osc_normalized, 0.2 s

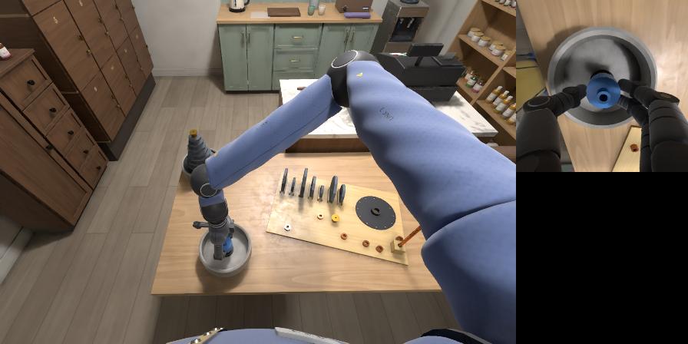R 493 125 883, 0 0 -100, 99 -12 0, 48, tips 0 -35 176, 15 35 178, -15 35 178. Base. Head 0 50. Camera 135 -2 1731, 64 0 -77, 0 -100 0

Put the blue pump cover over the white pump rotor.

[-0.003, -0.001, -0.026, 0.002, 0.002, 0.015, 0.56, 0.000, 0.000, 0.000, 0.000, 0.000, 0.000, 0.000, 0.000, 0.000, 0.000, 0.000, 0.000, 0.000, 0.000]
